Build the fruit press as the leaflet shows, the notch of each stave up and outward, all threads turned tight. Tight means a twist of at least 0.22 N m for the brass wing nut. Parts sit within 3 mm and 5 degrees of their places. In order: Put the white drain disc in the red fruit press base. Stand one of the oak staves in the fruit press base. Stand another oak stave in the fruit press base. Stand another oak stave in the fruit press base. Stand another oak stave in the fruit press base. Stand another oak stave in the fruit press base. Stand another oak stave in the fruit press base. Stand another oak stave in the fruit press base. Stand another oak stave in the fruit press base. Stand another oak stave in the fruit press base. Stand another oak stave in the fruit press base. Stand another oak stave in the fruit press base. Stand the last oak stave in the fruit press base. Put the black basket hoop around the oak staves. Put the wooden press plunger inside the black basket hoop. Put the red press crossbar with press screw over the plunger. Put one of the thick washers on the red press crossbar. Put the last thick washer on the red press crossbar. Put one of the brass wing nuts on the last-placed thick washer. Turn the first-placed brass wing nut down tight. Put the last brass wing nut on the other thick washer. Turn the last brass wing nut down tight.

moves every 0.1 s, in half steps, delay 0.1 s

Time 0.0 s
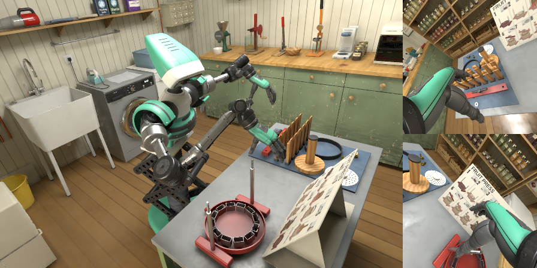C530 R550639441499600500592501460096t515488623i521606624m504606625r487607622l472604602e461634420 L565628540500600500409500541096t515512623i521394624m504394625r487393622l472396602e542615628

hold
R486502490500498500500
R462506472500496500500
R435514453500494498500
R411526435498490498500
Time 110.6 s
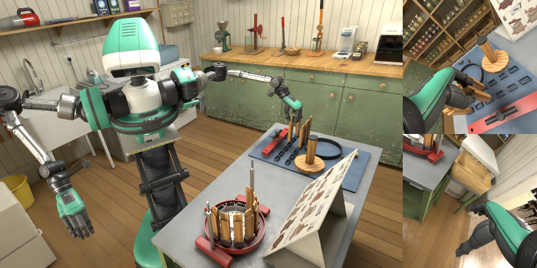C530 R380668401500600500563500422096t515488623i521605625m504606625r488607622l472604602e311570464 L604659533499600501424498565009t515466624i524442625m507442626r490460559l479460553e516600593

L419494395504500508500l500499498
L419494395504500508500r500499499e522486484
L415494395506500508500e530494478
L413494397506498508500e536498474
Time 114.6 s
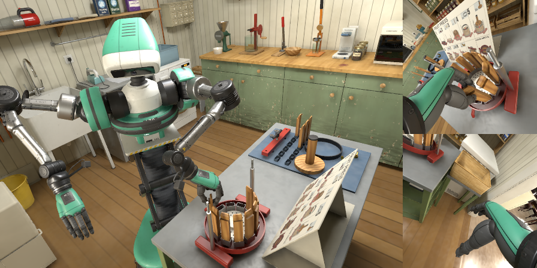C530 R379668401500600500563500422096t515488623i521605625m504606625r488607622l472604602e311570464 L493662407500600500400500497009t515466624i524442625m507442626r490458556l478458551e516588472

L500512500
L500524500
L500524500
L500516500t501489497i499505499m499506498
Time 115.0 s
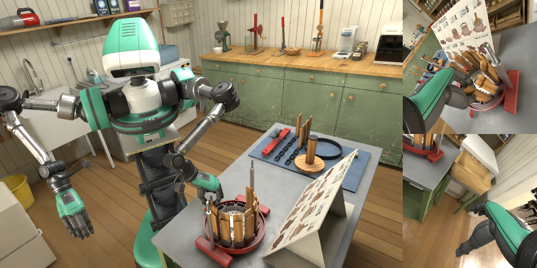C530 R379668401500600500563500422096t515488623i521605625m504606625r488607622l472604602e311570464 L493665407499600500400499497009t515466624i524442625m507442626r490458556l478458551e516590471

L500508500t500496499i500502499m500502499
Lt500501500i500499500m500499500
Lt500501500i500499500m500499500
Lt500502500i500498500m500498500
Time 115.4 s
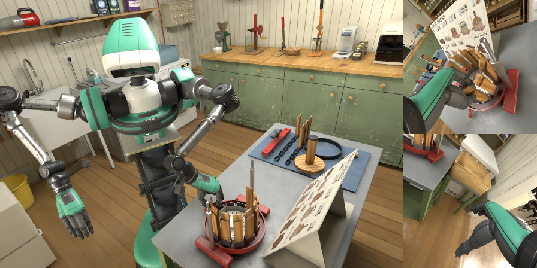C530 R379668401500600500563500422096t515488623i521605625m504606625r488607622l472604602e311570464 L493666407500600500400500497012t515468625i524440625m507441626r490458556l478458551e516591471

Lt500502500i500497500m500497500
Lt500505500i500494500m500493500r500501501l500501501
Lr500501504l500500503
Ll500501504
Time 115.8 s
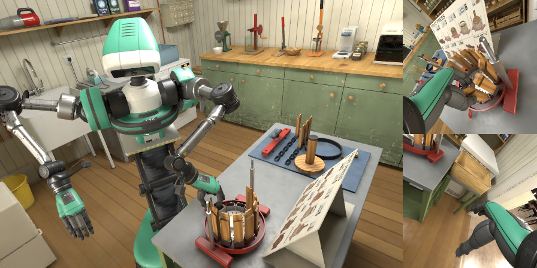C530 R379668401500600500563500422096t515488623i521605625m504606625r488607622l472604602e311570464 L493667407500600500400500497020t515471625i524436625m507436626r490458557l478459552e516591471

Lt500501500i499499500r500501507l501503504
Ll501502504
Lr500501505l501501504
L500494502r500500502
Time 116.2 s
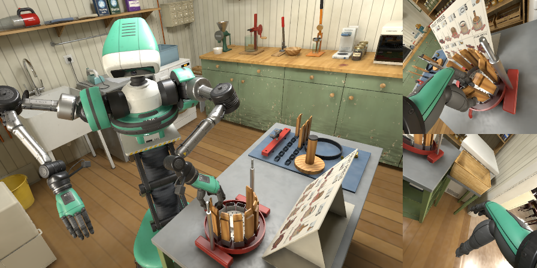C530 R379668401500600500563500422096t515488623i521605625m504606625r488607622l472604602e311570464 L493667407500600500400500497024t515473625i524434625m507433626r490460564l478461557e516591471

L500470502r500500501
L500444502e504466508
L508440510
L520452526
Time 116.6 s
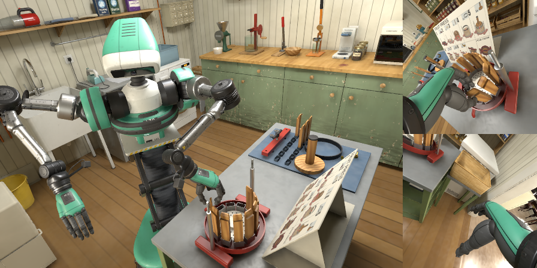C530 R379668401500600500563500422096t515488623i521605625m504606625r488607622l472604602e311570464 L493657408500600500400500497025t515473625i524434625m507433626r490460566l479461559e517585473

L543470551
L563482577
L577490595502500502500e581484589
L583494603502500504500e581488605
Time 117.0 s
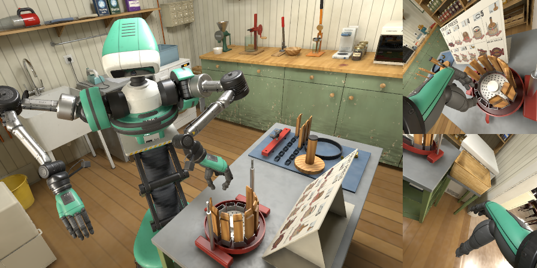C530 R379668401500600500563500422096t515488623i521605625m504606625r488607622l472604602e311570464 L505653423499600500400499497025t515473625i524434625m507433626r490460566l479461559e531581487

L587496605502504506500e576494623
L589496605502508506500
L591494603502512504500
L593494599500514504500
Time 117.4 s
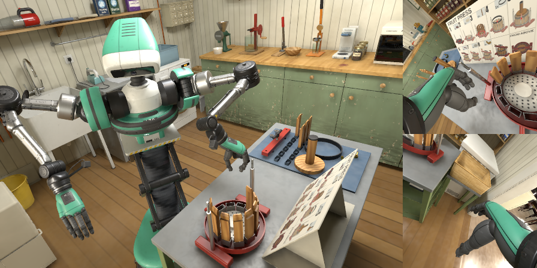C530 R379668401500600500563500422096t515488623i521605625m504606625r488607622l472604602e311570464 L522652442496600500400496501025t515473625i524434625m507433626r490460566l479461559e543581507

L597492595500514506500
L599490593502516506500
L597492595502518504500
L597494595502518502500
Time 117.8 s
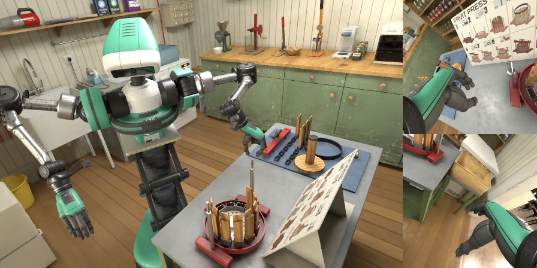C530 R379668401500600500563500422096t515488623i521605625m504606625r488607622l472604602e311570464 L545649464491600501402491515025t515473625i524434625m507433626r490460566l479461559e547595551

L595496597500518502500e444584629
L591498601500520500500e433578611
L587502601500520500500e427568597
L589502605502520498500e427556579
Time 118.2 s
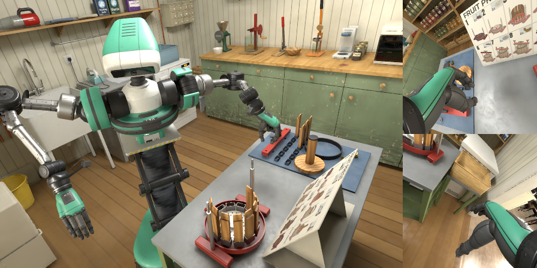C530 R379668401500600500563500422096t515488623i521605625m504606625r488607622l472604602e311570464 L563649483491600502404490527025t515473625i524434625m507433626r490460566l479461559e538608571

L587500603500520496500e431544563
L583504605500520496500e437534551
L583502607498520496500e444528539
L583502607498520494500e456520527
